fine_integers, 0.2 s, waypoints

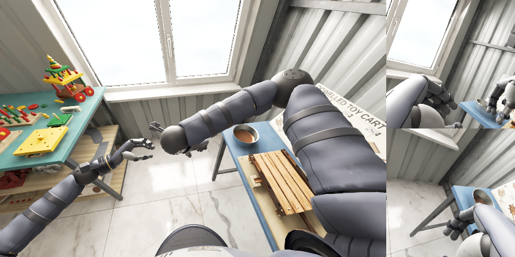R 429 -42 128, 1 1 -100, 75 -66 0, 28, tips 14 25 125, 24 68 125, 7 68 125, -10 40 66, -22 39 59. L 442 131 134, -7 -95 -32, -90 19 -38, 20, tips 15 -29 124, 21 -64 126, 4 -64 125, -12 -65 122, -28 -67 110. Base. Camera 131 -9 579, 68 -8 -73, -11 -99 0
42888,-4207,12801,-28577,-13027,-205,2844,1449,2462,12472,2386,6793,12528,657,6820,12500,-1018,4017,6581,-2164,3869,5909,44219,13052,13391,10926,-18093,12441,1976,1475,-2948,12425,2112,-6423,12552,383,-6425,12542,-1221,-6483,12169,-2801,-6712,10953,0,0,0

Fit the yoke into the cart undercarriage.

42841,-4197,12829,-28646,-13014,-201,2847,1469,2461,12394,2388,6786,12530,659,6813,12503,-1021,4016,6583,-2096,3884,5807,44067,13132,13422,10935,-18101,12453,2012,1455,-2880,12481,2107,-6331,12524,385,-6426,12567,-1224,-6477,12172,-2792,-6697,10951,-5202,56,-233
